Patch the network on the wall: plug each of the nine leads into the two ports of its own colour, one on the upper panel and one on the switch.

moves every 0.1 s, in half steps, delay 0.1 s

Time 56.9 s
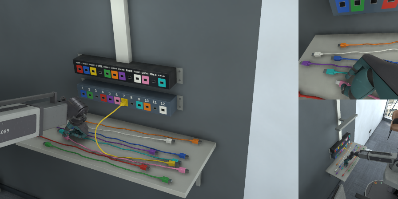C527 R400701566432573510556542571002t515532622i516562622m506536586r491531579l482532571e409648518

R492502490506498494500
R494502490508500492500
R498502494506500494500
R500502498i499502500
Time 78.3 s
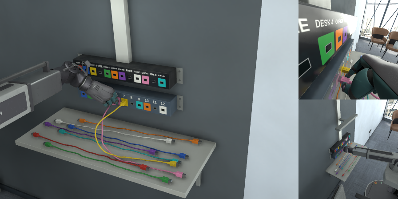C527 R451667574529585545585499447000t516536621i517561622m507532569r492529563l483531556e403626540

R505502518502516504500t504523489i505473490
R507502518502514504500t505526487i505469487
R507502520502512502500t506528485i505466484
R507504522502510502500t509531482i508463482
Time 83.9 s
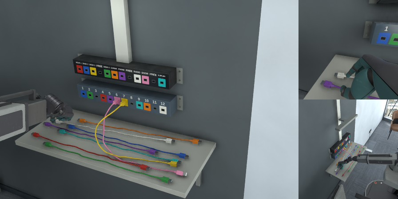C527 R382694589450581530552500585009t515528622i515568623m506536586r491531578l482532571e389647525

R492514504
R498504502500496502500
hold
hold
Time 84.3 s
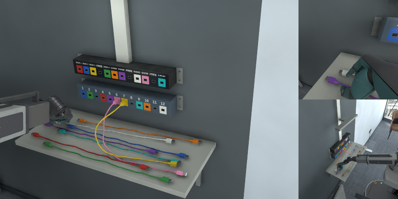C527 R380696589447581526545500589009t515528622i515568623m506536586r491531578l482532571e390651527

R484502509
R465506521500502500500
R459510525
R463512521
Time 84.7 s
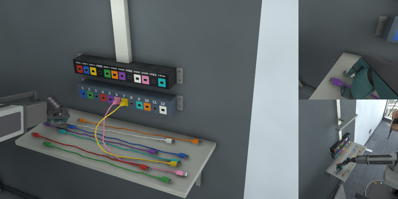C527 R376697592448581527546500589009t515528622i515568623m506536586r491531578l482532571e387651529

R476516513
R486518508
R496518504
R500516502
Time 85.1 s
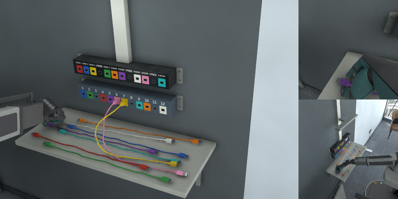C527 R371701595448581527546500589009t515528622i515568623m506536586r491531578l482532571e382654532

R502510500
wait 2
Rt499501500
Rt499504501i500497500
hold
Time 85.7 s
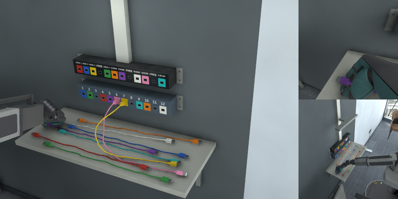C527 R371702595447581527546500589008t516528622i515568623m506536586r491531578l482532571e382656532

Rt499504500i500497500
Rt499506499i501496499
Rt499506499i501495499
Ri500498500
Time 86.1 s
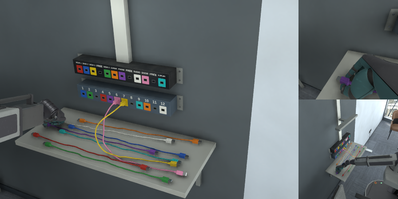C527 R371702595447581527546500589002t517532622i516563622m506536586r491531578l482532571e382656532

Rt498504500i499502501
Rt499506498i500499500m500500499r500500499l501500499
Rt500514494i502490498m500498496r500499496l501499496
Rt501520490i503482494l502499496
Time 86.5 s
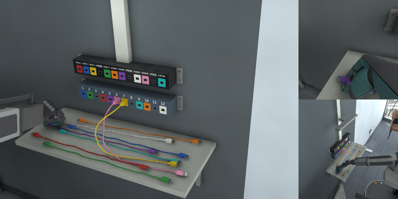C527 R371702595447581527546500589000t517536622i516563622m506536586r491531578l482532570e382656532

Rt500515493i502486496m500498496r500499496l502499496
Rt499511497i501489497m501498496r500499496l502500496
Rt499508498i501490498m501499496r500499496l501499496
Rm500499496r500499496l501499496
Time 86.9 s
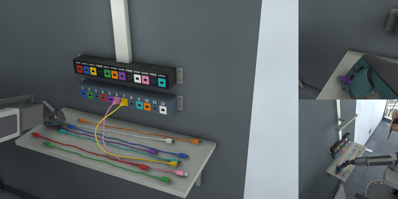C527 R371702595448581527546500589000t517538621i516563622m507533581r492530573l483531564e382656532

R504498500500502500500t500513496i502485497m500499496r500499496l501499496
R506480498500508500500t502521491i504477493m500499496r500499496
R512460496500514500500t502523490m500499496r500499496l500500498
R522442491500526500500t501518493i502486496m500499496r500499496l500500498
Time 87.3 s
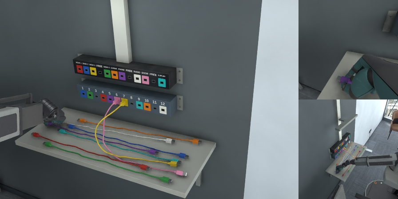C527 R371700595449581529549500587000t516537622i517561622m507532576r492529569l484530560e381655532

R532436487500534500500m500500496r500500496
R539438485500538500500t502519492i501483495r500500496l500501499
R543444483498540498500t503521490i504478493m500500497l500501499
R547452484498540498500t504524488i505474491m500500498r500500497
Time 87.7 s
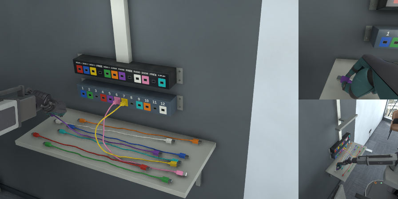C527 R378687592457581540568500573000t516538622i516563622m507532572r492528566l483531557e379644527

R551456482500540500500t504527486i505471489
R557462480500542500500t504530483i505467486
R561470480498542498500t505533481i507464484
R567476478498540498500
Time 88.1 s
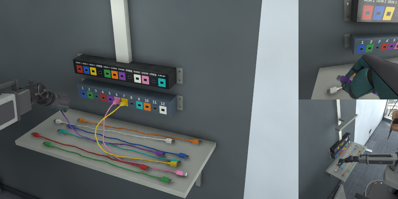C527 R389678588470581550586501550000t517539622i516562622m507532570r492528564l483531556e377635523

R571480476498540500500
R573484476500540500500i507465484
R573486478498542498500
R573488478498542498500
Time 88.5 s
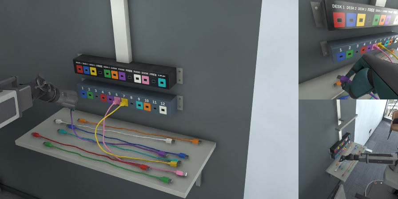C527 R404674584485581556597501524000t517539622i516562622m507532570r492528564l483531556e379631522

R571488478498540500500
R569488476498540500500
R569488474498542498500
R567488472498542498500
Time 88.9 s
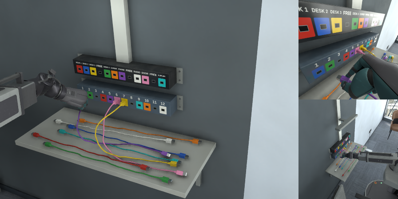C527 R418671579502582557600501495000t518538622i516562622m507532570r492528564l483531556e383629524

R567490470498540500500
R565490470498540500500
R563490474498538500500
R552492490498532500500
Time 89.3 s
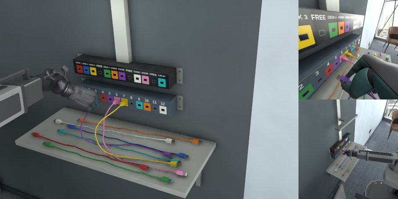C527 R432668572518582554594501467000t518538622i516562622m507532570r492528564l483531556e388627527

R544494505498522500500
R526498509498512500500t503530483i506469487
Rt501523489i504477492m500500499r500500498l501500500
Rt500515494i502485496
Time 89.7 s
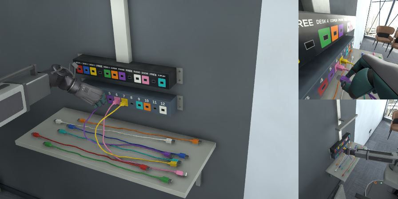C527 R440667572525583550589500455000t518538622i516562622m507532570r492528564l483531556e393625533

hold
R502500502500500498500
R506502508500500496500t501516493
R508504512498498492500
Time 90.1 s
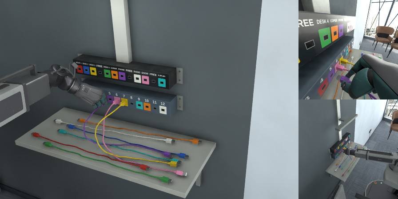C527 R440667573526582550589500454000t517538622i516562622m507532569r492528564l483531556e393626534

R510506514498498492500
R508504512498500494500
R508502512
R508500510500500498500
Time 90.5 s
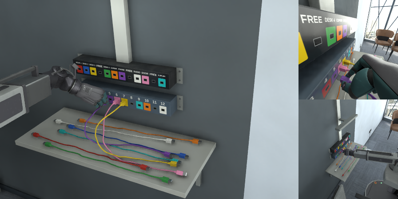C527 R441668575530582549589495455000t517538622i516562622m507532569r492528564l483531556e393628536

R510500510
R508500510
R506500508
hold
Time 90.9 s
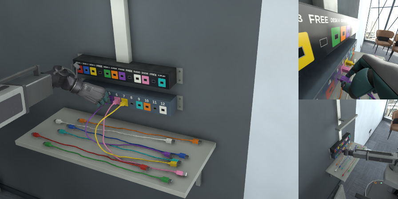C527 R442668577530582549589494455000t517538622i516562622m507532569r492528564l483531556e394628539

Rt501519491i503480494l500500501
Rt502523489i504477492
Rt502528485i505471489
R504502506502510504500t503530483i506468487
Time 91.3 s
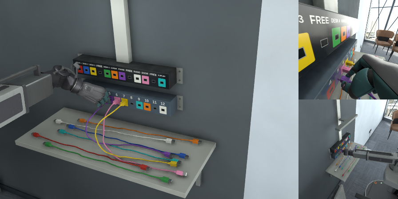C527 R442668577530581549589494455000t517538622i516562622m507532569r492528564l483531556e394628539

R506502512504518506500t504533480i507465484
R505502516504520504500t504533481
R505502516502516504500
R507502516502514504500t505532481
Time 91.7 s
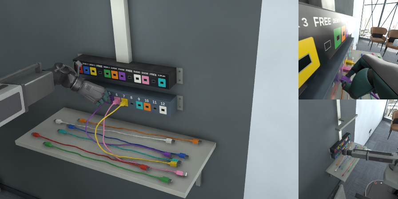C527 R443668579534581548584498445000t516539621i516562622m507532569r492528564l483531556e394628544

R509504518504514504500
R509506520502512504500
R509506518502508502500t508530482i507464484
R507506516502504502500
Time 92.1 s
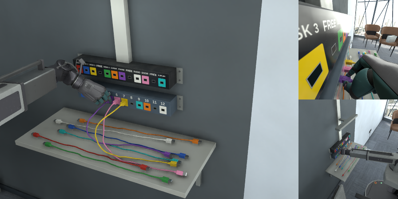C527 R443668581536582546578501437000t513541620i515564622m507532569r492528564l483531556e395627549

Rt510528484
Rt508530483
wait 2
R504506502498486498500
R502506492494476494500t506522488i505470490r500500499
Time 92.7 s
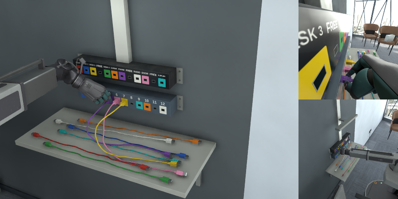C527 R444668581536581546577502436000t511543620i515565623m507532569r492528564l483531556e395627551

R502504490494472494500t502508497i502490498r500500499
R504502492496478496500t498501499i500501500r499500500
R504502494498486498500t497501499i499501500r499500500
R502500494498492498500t497501499i499501500r500500499
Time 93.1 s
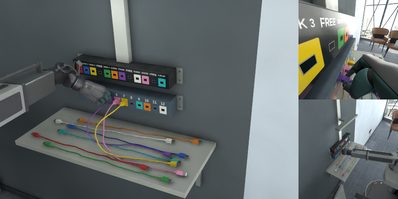C527 R443668580532582549586497450000t514540621i516565623m507532569r492528564l483531556e395628544

R494486486t497501499i499501500r501500500
R487470474500498500500t498500499i500503500
R469464467500490500500i500503500
R455472469500478502500t500497500m500500503r499500503l500500502
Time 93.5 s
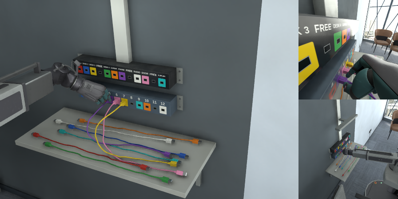C527 R442665577531582549588495453000t511539620i515567623m507532569r493528564l483531556e394625539

R449492482500468502500t502490501i500503500m500501506l500500506
R448512494500462502500t503490501i500501500m500502512r499502509l499501510
R448526502500462504500t503492501m500503508r499501506l500500506
R448528504500462504500t502496501i500498500m500501504
